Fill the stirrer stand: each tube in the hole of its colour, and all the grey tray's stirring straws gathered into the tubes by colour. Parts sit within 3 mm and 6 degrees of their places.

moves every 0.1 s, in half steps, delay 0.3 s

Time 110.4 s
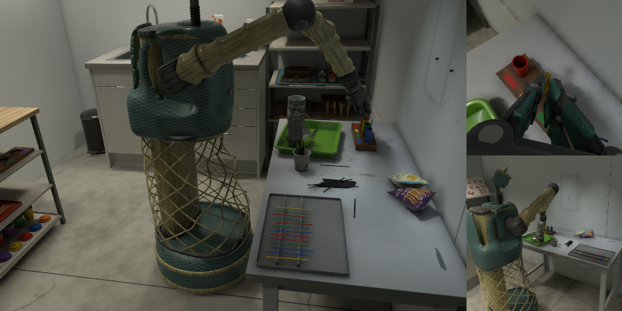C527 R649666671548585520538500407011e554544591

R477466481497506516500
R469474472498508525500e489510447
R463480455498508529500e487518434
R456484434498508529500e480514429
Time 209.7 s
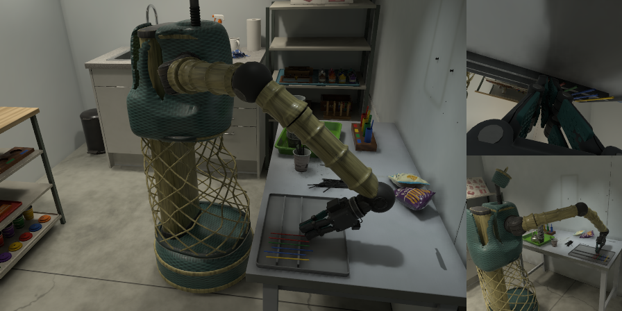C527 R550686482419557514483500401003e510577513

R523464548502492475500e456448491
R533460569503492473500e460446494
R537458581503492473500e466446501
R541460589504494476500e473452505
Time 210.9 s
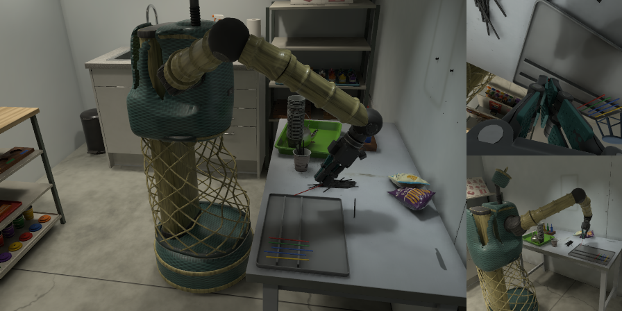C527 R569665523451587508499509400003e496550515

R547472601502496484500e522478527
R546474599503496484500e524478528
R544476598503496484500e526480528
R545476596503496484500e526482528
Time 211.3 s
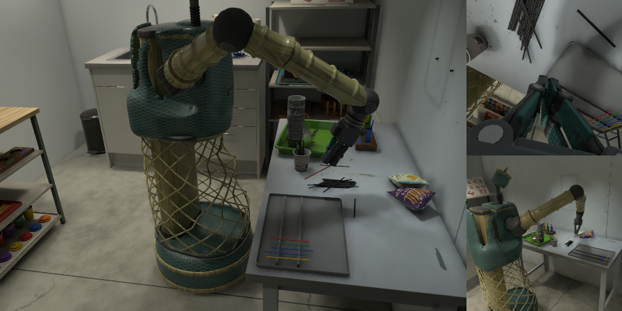C527 R581658547463593508504510401003e501543521

R544476598503496484500e530482534
R548476599503496484500e535482538
R549478602503496486500e537482540
R547478597503496486500e537484540
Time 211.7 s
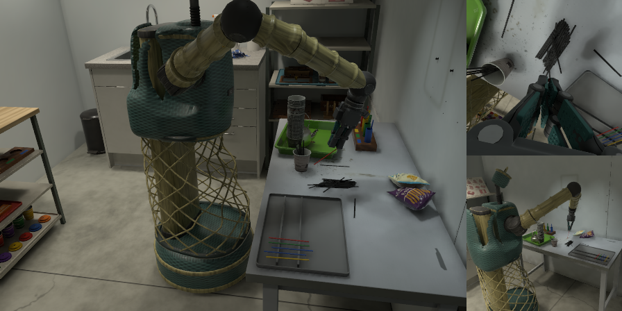C527 R589653566473596508508511401003e506539527

R545478596503496484500e534484542
R547478597502496484500e535484544
R548478599502496484500e538486549
R548480599503496484500e537486551
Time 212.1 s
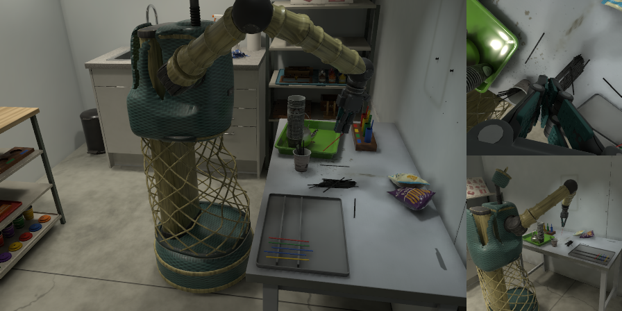C527 R601648589484598509513511401003e516534538

R547480597503496484500e536486553
R547480597502494484500e536488555
R548480599502494482500e535490557
R550482598504496482500e534490559
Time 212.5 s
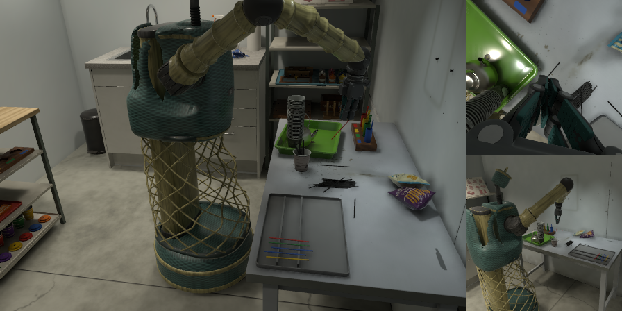C527 R610644608494599509517510402003e522532546

R550482598504496482500e535488563
R550482598502494482500e533490563
R550482598503494480500e533492564
R551484596504494478500e529492568
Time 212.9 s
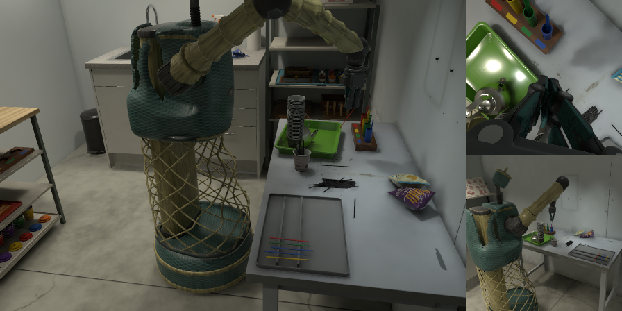C527 R621639632507599511523509403003e532528563

R554486595504494478500e528492571
R554488595502494475500e525494573
R553490591503494473500e522492571
R547494578503492473500e517490567
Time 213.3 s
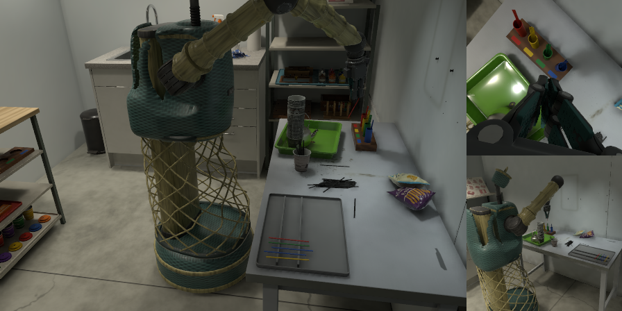C527 R631636651519597513527508404003e537527574

R541498563503492473500e510488561
R535502544505494474500
R525504530504494478500
R514502515503496486500
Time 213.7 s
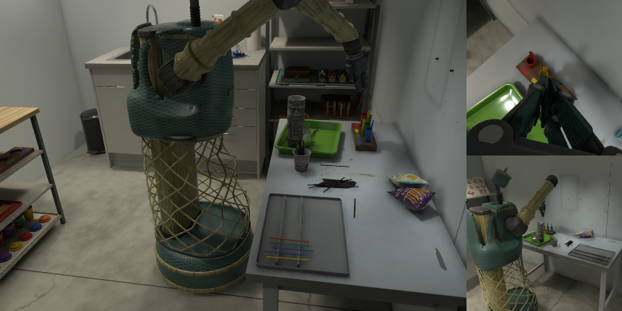C527 R642634670535592516533503406003e542526589

R506502502
hold
hold
hold
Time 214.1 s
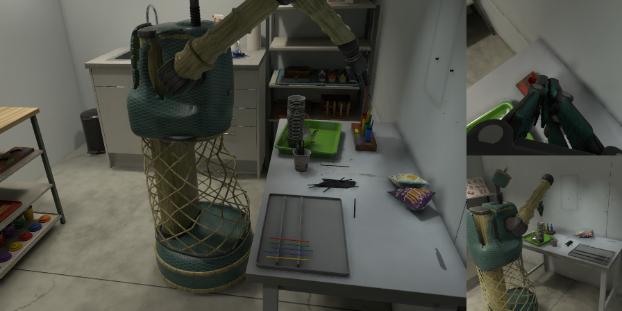C527 R647634678547586520538500407003e542523598

hold
R504508512498500499500
R508516526
R511524542
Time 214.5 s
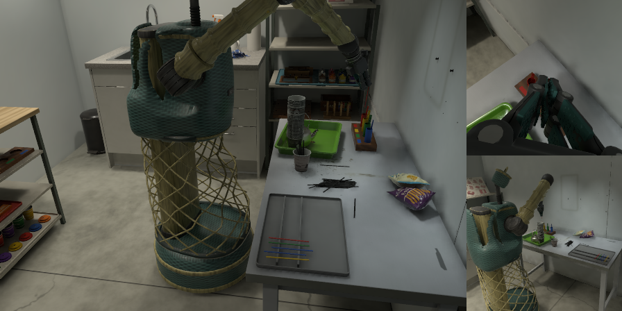C527 R648634677548585520538501407003e542523598

R512530544498500499500
R509538535e520520541
R505544521e517520529
R501552509e516518527
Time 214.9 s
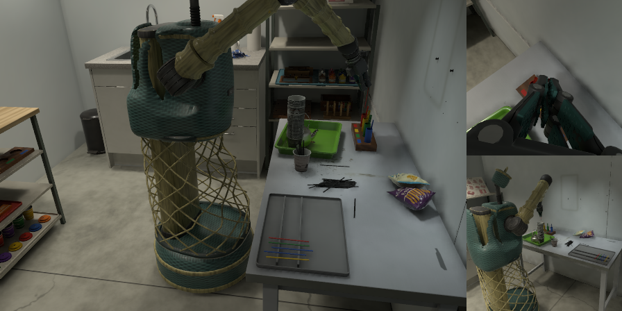C527 R649637682548586519538500407003e545524604

R499556504e513516528
R497564503e517522531
R497570503
R497568501e517526529
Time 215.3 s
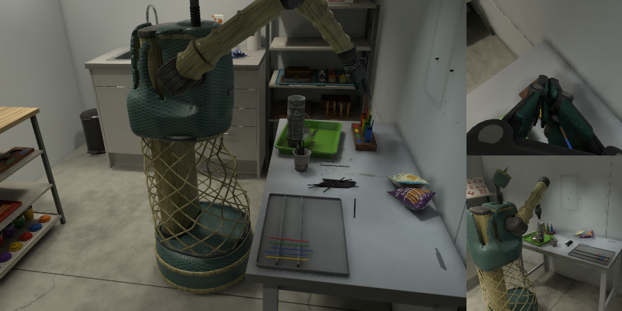C527 R651647687548586519538499407003e549529612

R497560503e520534509
R498534499e514524496
hold
hold
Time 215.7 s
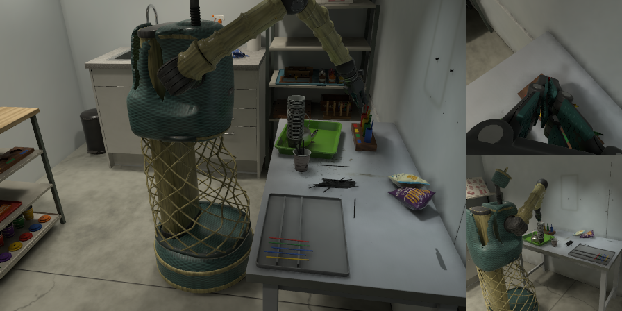C527 R650663688548586519538499407003e554536618

hold
hold
hold
R498500499
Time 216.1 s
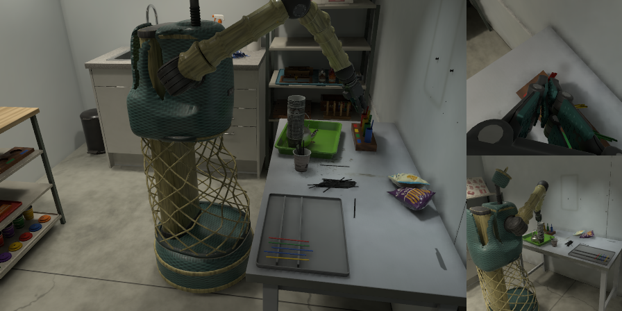C527 R650666688549585519538499407003e554537618

R498502499
hold
hold
hold
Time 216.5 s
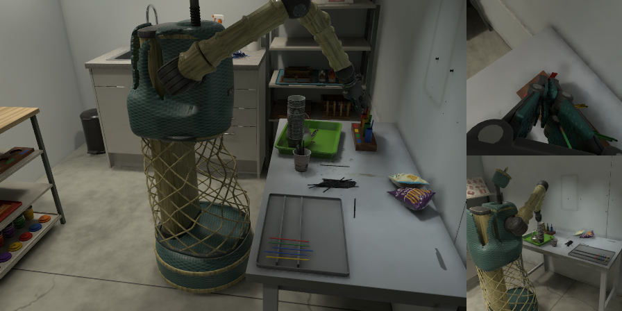C527 R650666688548585519538499407003e554537618

R500498500500500500505
hold
R500500500
hold
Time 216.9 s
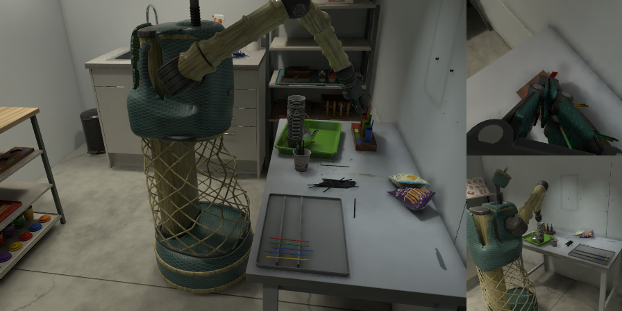C527 R650666688548585519538499407003e554537618

R498498499
R492482497
R486466493499500502500
R480464485499504508500
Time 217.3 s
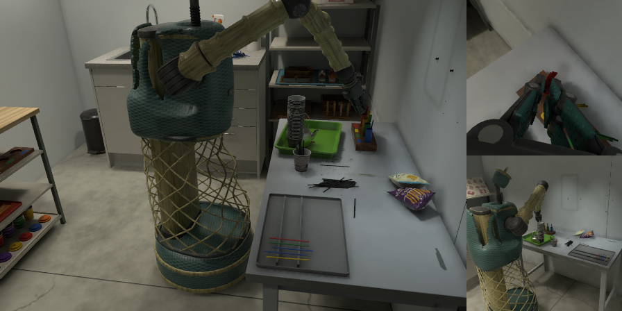C527 R650666688548585519538499407011e554537618

R477472475498506518500
R471480462498506525500
R464482445500508525500e496516409
R458486426500508525500e489512405
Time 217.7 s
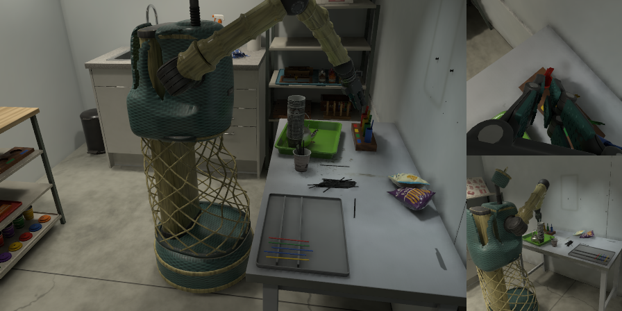C527 R646659685543589517535500406011e552535610

R455490412498508525500e484508407
R453494403498506525500e479506410
R453498399498506523500e474506412
R454502397497506520500e470506415
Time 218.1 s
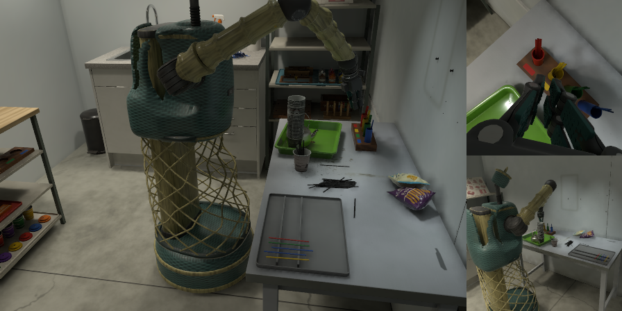C527 R637656670528595514529505405011e550536591

R454504395497506520500e469508419
R454506395497506520500e468508423
R456508396498506518500e466508427
R456508396498506518500e464510428
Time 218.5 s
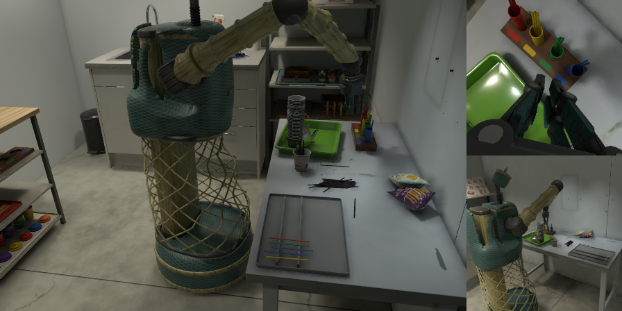C527 R628656651515598512525508403011e545537577

R455508397498506518500e464510432
R456510396497504516500e462510434
R458510396497504516500e461510437
R456510396498506516500e459512441
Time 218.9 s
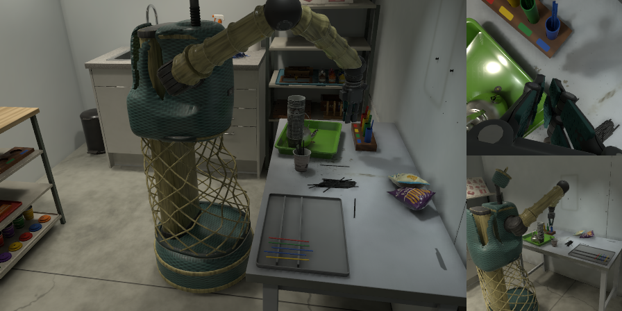C527 R617658626501599511519510402011e535539556

R456510396498506516500e460512444
R458510396497504516500e462514446
R458512396497504516500e462514451
R458514396497504516500e461514454
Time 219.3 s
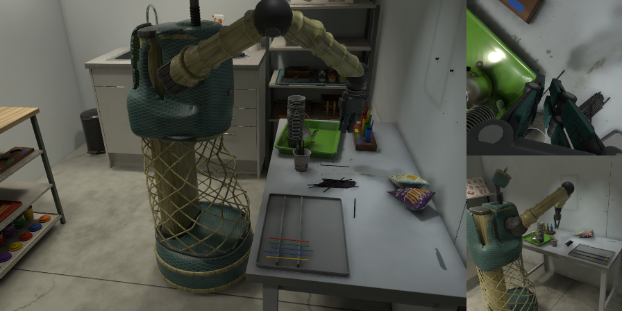C527 R609659607492599510515511402011e528540546

R458514396497504516500e460514456
R458514396497504514500e462516457
R458514396497506514500e463516460
R460514397498506516500e466516465
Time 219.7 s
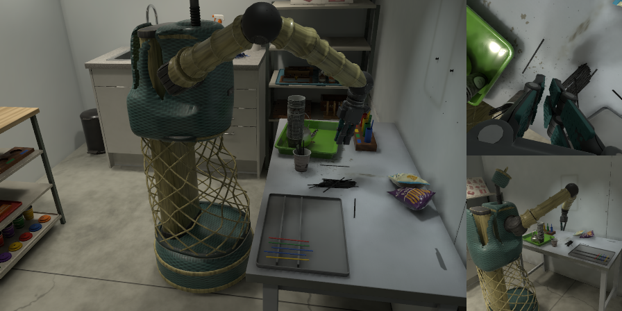C527 R600662585481598509510512401011e519543534

R458514396498504516500e469518468
R460514397497504516500e468516470
R457514398497504516500e470518470
R459514399497504516500e475518474
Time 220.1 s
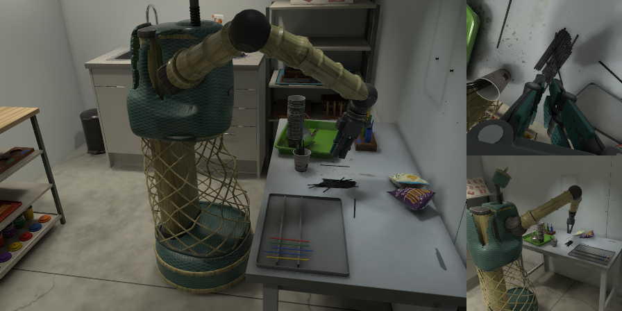C527 R590665560470595510505512401011e509548523

R459516399497504516500e476518477
R459516399497504516500e481518481
R457516398497504516500e483520481
R457516398496506518500e489524483
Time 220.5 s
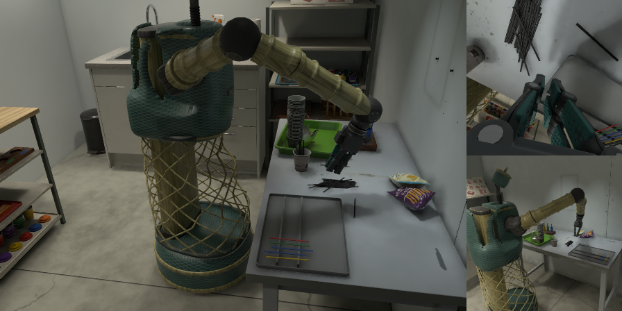C527 R580668538460591510500511401011e503552517

R459518399498506518500e493526485
R459518399498504518500e498528487
R459518401495504520500e503530491
R457520400495506521500e509534493
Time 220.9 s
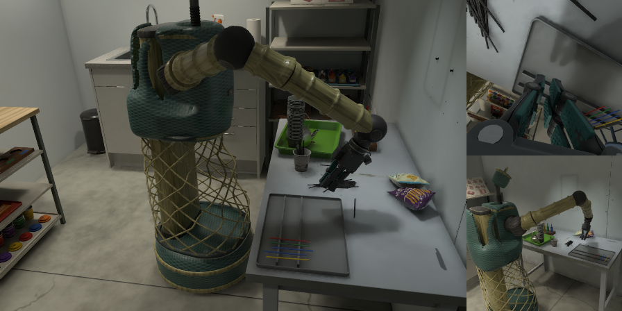C527 R572671518451586511495510401011e500556514

R457518400496506522500e515538495
R457520406496506524500e522542497
R460520416496508524500e526548499
R467518431496508524500
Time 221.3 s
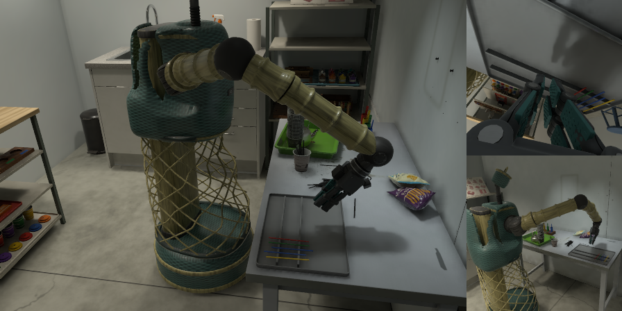C527 R563675497439578512490508401011e500563511

R474516448498506525500
R480512467496506524500
R486510485496504522500
R491504495497502514500
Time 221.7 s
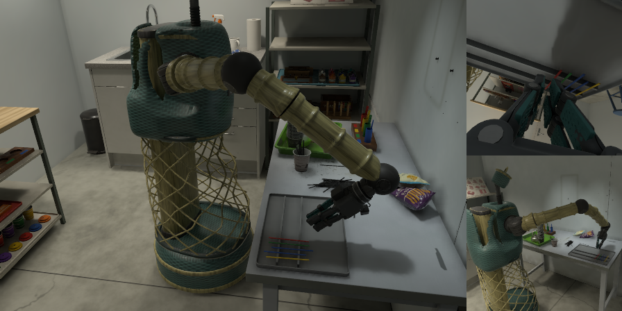C527 R555679480427567516482504402011e504572511

hold
hold
R503500503
R501502503
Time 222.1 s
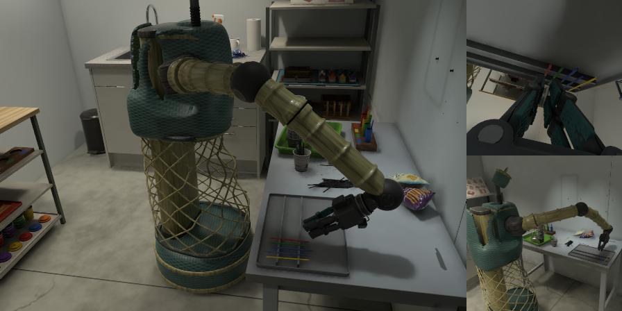C527 R552681476420557517479500402011e511580513

R492516504
R483528507
R480534508
R483530505e490512492
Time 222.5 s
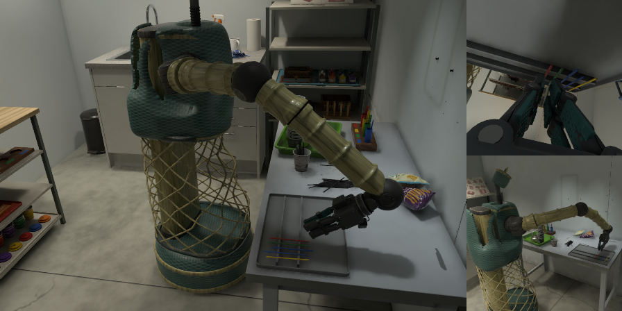C527 R552683476420557517479500402011e511580513

R491516501
hold
hold
R501498503
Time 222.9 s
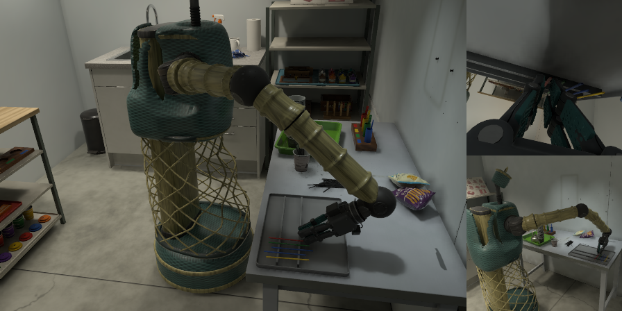C527 R548689477420557517479500402011e510582512

hold
hold
hold
hold
hold
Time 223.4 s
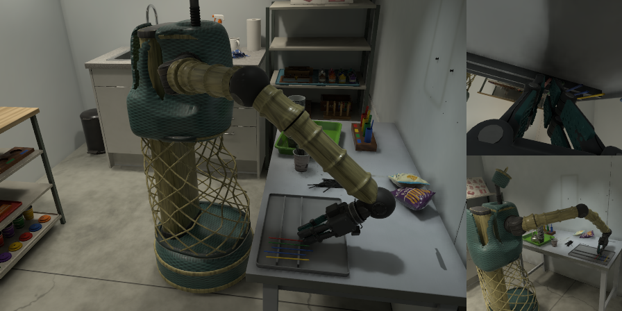C527 R548689477420557517479500402011e509582512

R501498503500500500496
hold
hold
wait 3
R500482500
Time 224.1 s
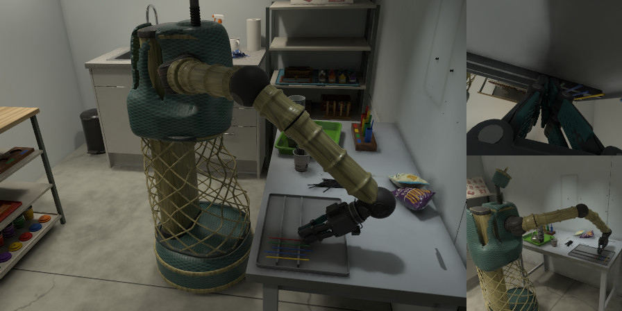C527 R548689477420557517479500402003e510582512

R499466502501500498500
R503456510500498489500
R507456517500494481500
R517452531502492475500e448440486
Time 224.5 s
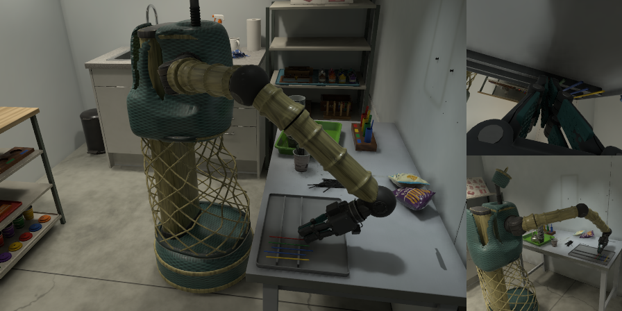C527 R548685477420558517479500402003e508580512

R523452548503492473500e445442487
R532452566504494472500e448442492
R535452580504494472500e454442499
R538454590503494473500e463448502
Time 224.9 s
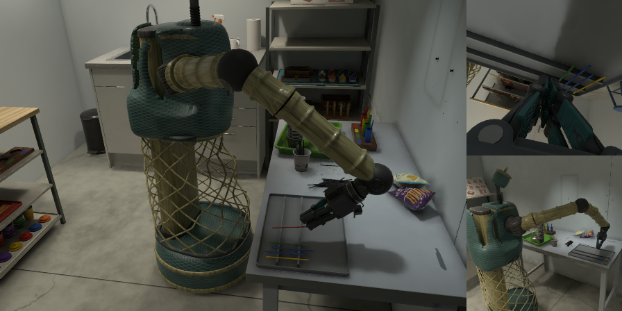C527 R552676484430570514485504401003e498567509

R542458597502494475500e473456505
R544462598504494478500e482462509
R544464598503494480500e490468509
R543466600503496480500
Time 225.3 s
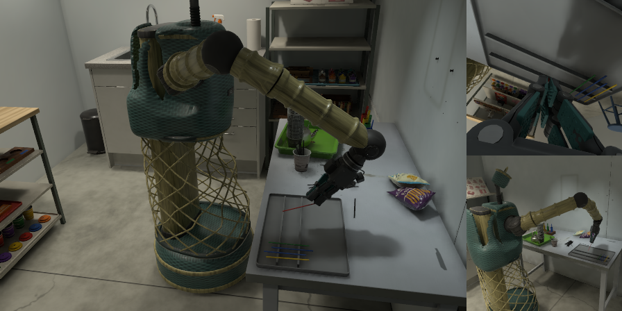C527 R559667500443582512491508401003e492558509

R543470600503496480500
R545472601504496482500e509476516
R545472601504496482500e512482515
R545474601504496482500e515480518
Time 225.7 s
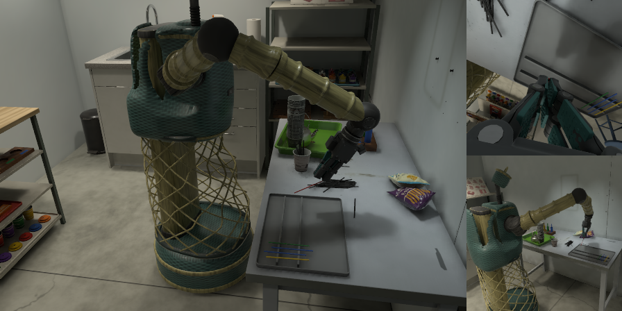C527 R569659524458590510498510401003e489548513

R547474601502496482500e522478522
R546476603502496484500e527478526
R546478603503496484500e529480527
R547480601503496484500e531482528
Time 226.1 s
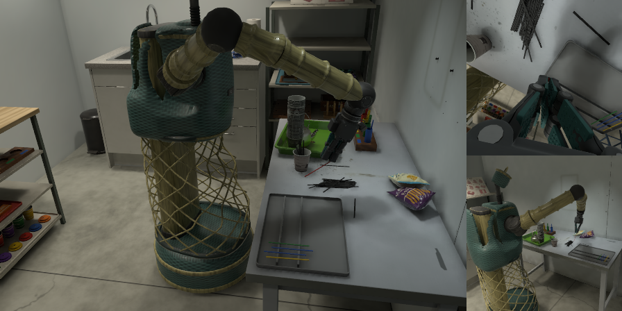C527 R579653545469595510503512401003e493543517

R545480601503496484500e532482530
R545480601503496484500e533482533
R546480603502496482500e536480536
R548482604502496482500e539480539
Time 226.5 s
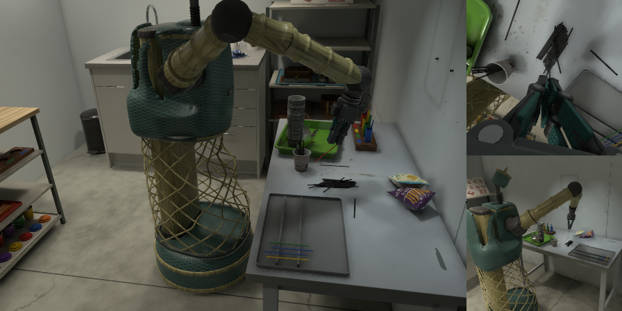C527 R588649564479597510507512401003e498539522

R547482601503496484500e540484542
R547482601503496484500e542484544
R547484601502496482500e541484546
R548484604502496482500e542484551
